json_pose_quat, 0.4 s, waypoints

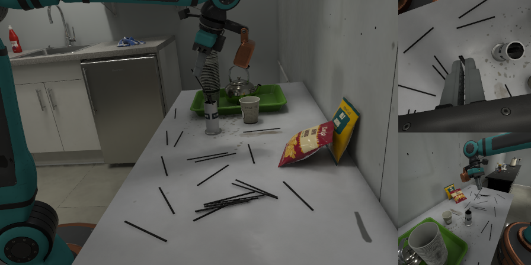R 432 398 239, -42 2 -91, -19 97 11, 4. Camera 857 -414 431, -44 81 -38, 89 44 -11
{"arm": {"position": [0.432, 0.398, 0.239], "rotation": [0.213, 0.107, -0.971, -0.033], "gripper": 0.004}}

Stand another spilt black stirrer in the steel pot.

{"arm": {"position": [0.419, 0.445, 0.244], "rotation": [0.285, 0.049, -0.956, -0.054], "gripper": 0.006}}
